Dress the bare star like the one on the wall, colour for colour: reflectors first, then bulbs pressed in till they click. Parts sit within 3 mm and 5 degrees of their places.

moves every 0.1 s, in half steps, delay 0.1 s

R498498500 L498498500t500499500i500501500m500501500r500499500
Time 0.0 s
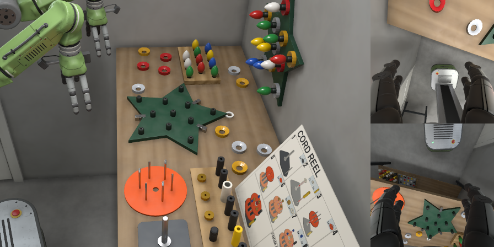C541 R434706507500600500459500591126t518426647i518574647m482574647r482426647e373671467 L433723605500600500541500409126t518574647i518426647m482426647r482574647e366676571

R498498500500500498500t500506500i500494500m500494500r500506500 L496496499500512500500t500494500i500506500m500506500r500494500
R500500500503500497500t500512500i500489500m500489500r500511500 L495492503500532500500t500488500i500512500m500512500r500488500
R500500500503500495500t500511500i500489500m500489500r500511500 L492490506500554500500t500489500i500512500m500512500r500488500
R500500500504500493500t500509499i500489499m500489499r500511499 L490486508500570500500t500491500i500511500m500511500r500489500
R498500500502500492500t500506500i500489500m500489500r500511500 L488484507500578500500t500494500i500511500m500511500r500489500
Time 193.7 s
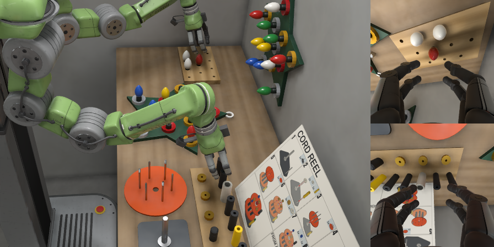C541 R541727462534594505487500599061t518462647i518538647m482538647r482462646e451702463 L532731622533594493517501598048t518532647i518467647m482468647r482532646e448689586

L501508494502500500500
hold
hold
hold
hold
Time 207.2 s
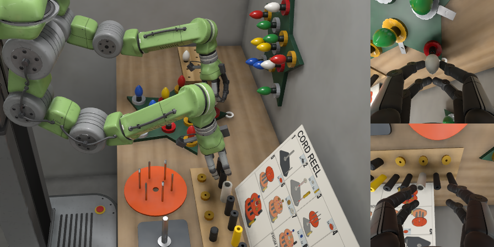C541 R541727462534594505487500599061t518462647i518538647m482538647r482462646e451702463 L546736547530594484548500588023t519519646i518480646m482493643r482508642e451691561

L500504500
L500512500
L500520500
L500520502
L498512501
hold
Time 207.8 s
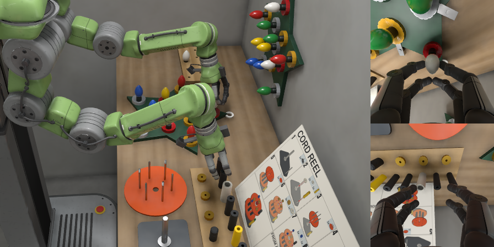C541 R541727462534594505487500599061t518462647i518538647m482538647r482462646e451702463 L546739547530594484548500588023t519519646i518480646m482493643r482508642e451693561

hold
hold
L498512501t500480492i500528488m500515492r500485493
L498526501t500466480i500546470m500532476r500467477
L496536501500500500500t500458470i500555454m500541462r500459463
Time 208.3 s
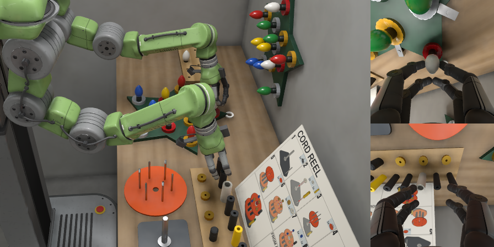C541 R541727462534594505487500599061t518462647i518538647m482538647r482462646e451702463 L546741547530594484548500588022t518518646i518480646m482494642r482507642e451693561

L496544501m500540463
L496544501t500458470i500556454m500541463r500460463
Lt500459472i500556455r500460464
L493528503i500556456
L493516503
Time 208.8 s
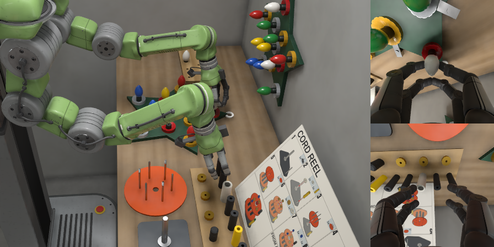C541 R541726462534594505487500599061t518462647i518538647m482538647r482462646e451702463 L547742547531594484547499588020t518516644i518481644m482496641r482504640e452694561

L493514503
hold
hold
hold
L493502503
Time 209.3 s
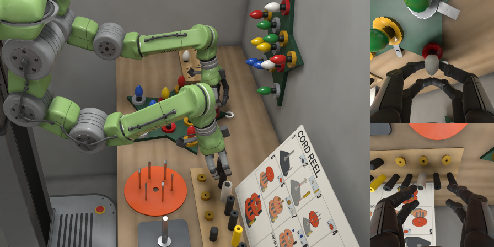C541 R542727462534594505487500599061t518462647i518538647m482538647r482462646e451702463 L547742547530594484547500588020t518517644i518481644m482496641r482504640e451693561

L493492503
L496492501
hold
L493492503
hold
